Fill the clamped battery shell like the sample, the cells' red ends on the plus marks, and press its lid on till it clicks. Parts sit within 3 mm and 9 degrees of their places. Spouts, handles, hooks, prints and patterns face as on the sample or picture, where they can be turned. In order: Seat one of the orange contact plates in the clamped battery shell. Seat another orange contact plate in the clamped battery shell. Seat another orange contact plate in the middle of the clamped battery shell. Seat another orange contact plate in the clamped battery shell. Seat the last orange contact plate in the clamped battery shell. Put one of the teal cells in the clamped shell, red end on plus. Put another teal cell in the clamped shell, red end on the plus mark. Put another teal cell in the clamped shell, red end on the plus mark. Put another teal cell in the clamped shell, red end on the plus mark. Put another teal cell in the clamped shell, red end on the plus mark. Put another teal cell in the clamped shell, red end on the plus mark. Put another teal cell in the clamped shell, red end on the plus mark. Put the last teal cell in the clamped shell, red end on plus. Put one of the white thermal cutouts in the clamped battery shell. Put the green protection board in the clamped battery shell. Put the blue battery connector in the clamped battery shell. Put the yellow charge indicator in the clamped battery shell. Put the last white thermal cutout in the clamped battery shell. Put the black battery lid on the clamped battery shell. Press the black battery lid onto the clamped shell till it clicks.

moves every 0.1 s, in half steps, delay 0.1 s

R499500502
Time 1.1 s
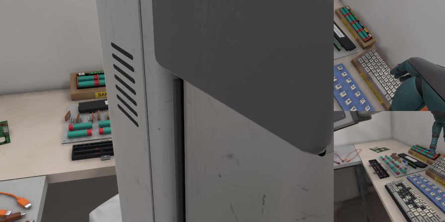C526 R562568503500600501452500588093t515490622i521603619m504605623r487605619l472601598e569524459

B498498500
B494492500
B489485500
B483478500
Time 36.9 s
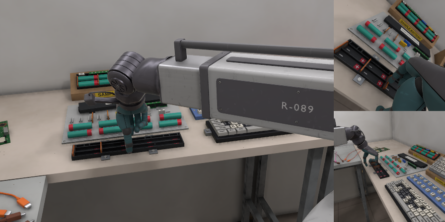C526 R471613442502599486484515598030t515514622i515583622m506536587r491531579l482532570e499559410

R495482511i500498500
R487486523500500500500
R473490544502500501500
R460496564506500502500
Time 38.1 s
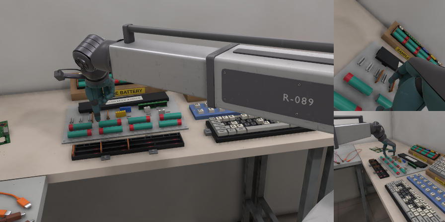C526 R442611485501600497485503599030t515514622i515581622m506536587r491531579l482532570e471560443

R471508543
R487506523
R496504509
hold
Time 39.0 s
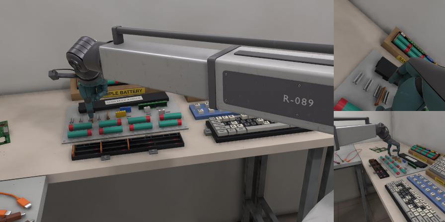C526 R439613490500600499485501599030t515514622i515581622m506536587r491531579l482532570e467563448

R502518501
R502514501
R502510501t500501500i500496500
Rt500504500i500492500
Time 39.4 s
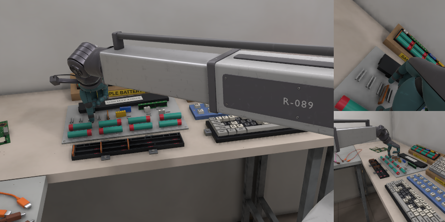C526 R439617490500600499485501599030t515514622i515581622m506536587r491531579l482532570e467566448

Rt500507500
Rt500509500i500494500
hold
Rt500495500i500501501
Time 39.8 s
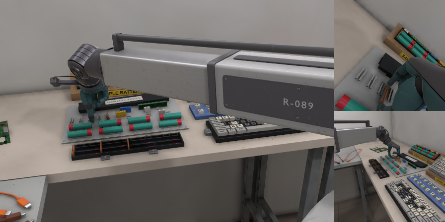C526 R439617490500600499485501599020t515520622i515574622m506536587r491531579l482532570e467566448

Rt501500499i501494500m500500499r500500497l500500499
Rt501506498i501488499m500498496r500499496l501499496
R502498501t501516496i502482497r500499496
R502484501t501516497m500498496r500499496l502499496
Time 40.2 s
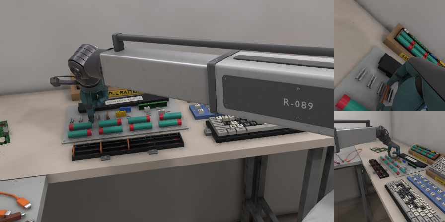C526 R439617490500600499485501599018t515519621i515571623m506535584r491531576l482531567e467566448

R502468501m500498496r500499496l502500496
R508464496m500498496r500499496l501500496
R520470487m500499496r500499496l501499496
R544480469500498500500m500499496r500499496l500499496
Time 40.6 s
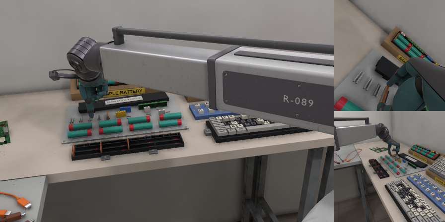C526 R440611489500600499485501599017t515520622i515571623m507533580r491530573l484531563e469560447

R565488452m500499496r500499496l500500496
R581494439m500499496r500499496
R589498434500498500500m500499496r500499496
R593498432m500500496r500500496l500500499
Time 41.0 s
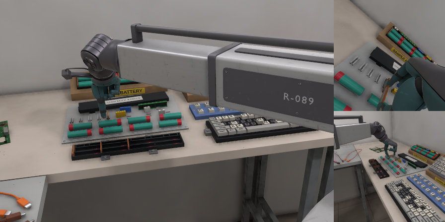C526 R454609478500600500484500599016t515520622i515571623m507532575r491528568l483531558e485559434

R594500430500498500500
R594506430
R590512433498498499500m500501498r500500497
R581518439
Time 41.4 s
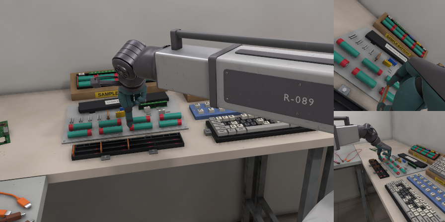C526 R477610461499600501482499598017t515520622i515571623m507532572r492528566l483531557e505559419

R569522450
R545520468
R524514485
R509508497
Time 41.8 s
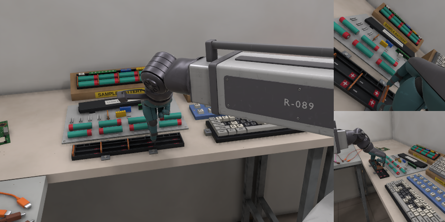C526 R487614453499600500482500598017t515520622i515571623m507533570r492528565l483531557e516562411

hold
hold
hold
hold
R499504504501500498500
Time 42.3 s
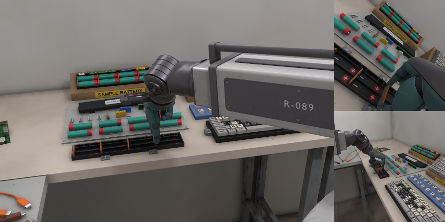C526 R487615453500600500482500598017t515520622i515571623m507533570r492528565l483531557e516562411

R499506504
R499512504
R501514503
R501514503498500499500
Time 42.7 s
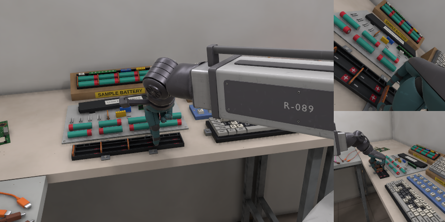C526 R487617454501600501482499598017t515520622i515571623m507533570r492528565l483531557e515564412

R501512503
R502510501
hold
hold
